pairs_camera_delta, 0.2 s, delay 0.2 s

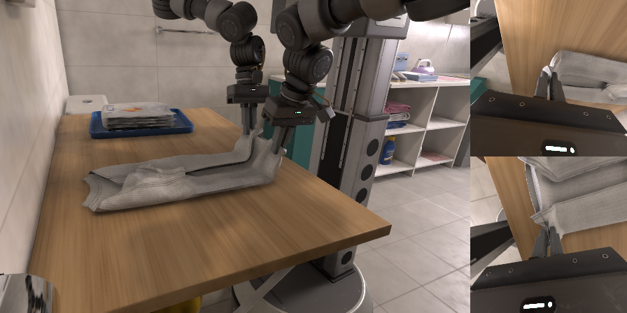R 39 -71 823, 3 99 13, -90 8 -43, 7. L 100 -20 703, -20 81 56, -90 8 -43, 6. Base. Camera 318, 5 -93 -37

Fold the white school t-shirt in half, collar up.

R: position x=-27 y=-18 z=-22 rotation rx=+0.2 ry=+0.5 rz=-0.9 grip=+1 | L: position x=-27 y=-18 z=-21 rotation rx=+0.4 ry=+0.3 rz=-0.7 grip=+1 | base forward=+0 left=+0 turn_left=+0.0
